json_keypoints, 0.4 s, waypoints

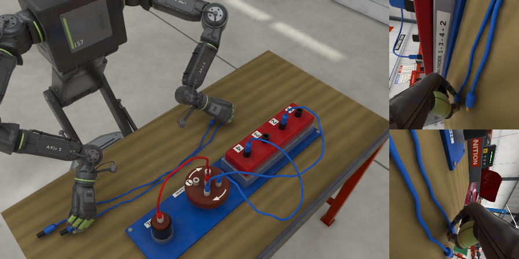R 498 -370 21, -11 -70 -71, 99 -14 -2, 6, tips 15 31 124, 16 60 125, 6 44 72, -10 40 64, -21 39 58. L 480 305 15, -16 68 -71, -98 -22 1, 3, tips 15 -33 124, 16 -59 125, 6 -43 72, -10 -40 65, -21 -40 58. Base. Camera 1084 -411 1004, -49 44 -76, 67 75 0
{"right": {"points": [511.5, -286.5, 106.0, 485.2, -368.6, 21.6, 510.5, -372.3, 21.1], "thumb": [15.1, 31.4, 124.2], "index": [15.5, 60.4, 124.9], "middle": [6.2, 43.5, 72.4], "ring": [-9.5, 40.1, 64.0], "little": [-21.3, 39.0, 58.2]}, "left": {"points": [498.6, 223.3, 100.9, 468.7, 302.9, 15.5, 490.8, 307.7, 15.3], "thumb": [15.3, -33.4, 124.1], "index": [16.3, -58.5, 125.0], "middle": [6.2, -43.5, 72.5], "ring": [-9.9, -40.1, 64.7], "little": [-21.1, -39.5, 58.0]}, "base": [0.0, 0.0, 0.000]}

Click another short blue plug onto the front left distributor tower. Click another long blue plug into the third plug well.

{"right": {"points": [515.5, -266.9, 156.6, 495.1, -335.0, 59.4, 514.6, -339.5, 60.5], "thumb": [17.1, 51.2, 118.0], "index": [18.3, 43.3, 119.0], "middle": [6.2, 43.6, 68.5], "ring": [-9.5, 40.1, 59.5], "little": [-20.3, 40.0, 55.2]}, "left": {"points": [502.7, 237.0, 140.8, 476.3, 303.3, 43.8, 495.9, 307.2, 43.3], "thumb": [17.0, -46.1, 119.8], "index": [18.3, -46.5, 120.3], "middle": [6.1, -43.4, 68.4], "ring": [-9.8, -40.1, 60.7], "little": [-21.1, -39.7, 54.8]}, "base": [0.0, 0.1, 0.000]}
